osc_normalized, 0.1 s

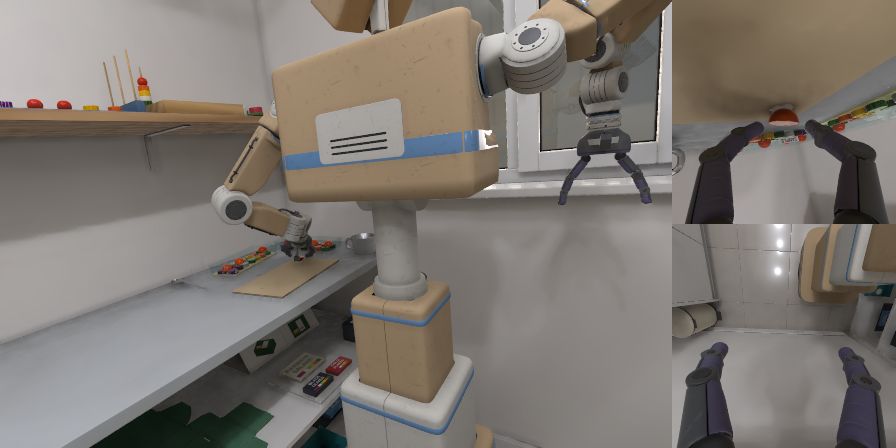R 248 -382 227, 0 0 -100, 0 100 0, 126, tips 0 -74 146, 0 74 147. L 240 534 39, 51 57 -64, -63 76 18, 48, tips 0 32 146, 0 -32 147. Base. Camera -718 -367 381, 79 59 -18, 57 -81 -12

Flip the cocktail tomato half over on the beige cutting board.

[0.000, 0.000, 0.000, 0.000, 0.000, 0.000, -1.00, 0.000, 0.000, 0.000, 0.000, 0.000, 0.000, 0.011, 0.013, -0.016, 0.000, 0.000, 0.000, 0.25, 0.000, 0.000, 0.000, 0.000, 0.000, 0.000, 0.000, 0.000, 0.000]
